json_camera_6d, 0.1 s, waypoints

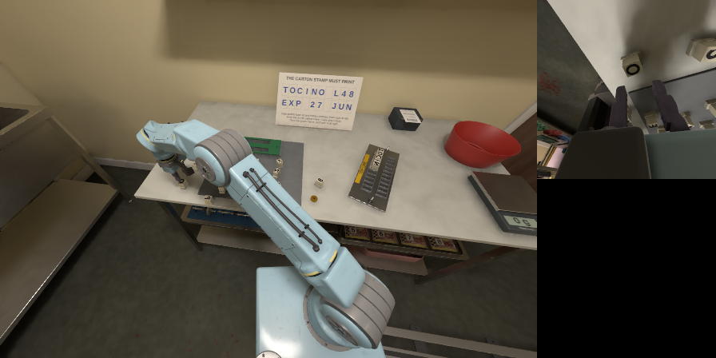R -348 -6 742, 0 63 77, 29 -74 61, 33. Base. Camera 1450, 0 -63 -78
{"arm": {"position": [-0.348, -0.006, 0.742], "rotation": [-0.956, -0.228, 0.184, 0.293, -0.740, 0.605], "gripper": 0.033}, "base": [0.000, 0.000, 0.000]}

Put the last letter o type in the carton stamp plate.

{"arm": {"position": [-0.358, 0.004, 0.751], "rotation": [-0.981, -0.151, 0.118, 0.192, -0.765, 0.614], "gripper": 0.033}, "base": [0.000, 0.000, 0.000]}
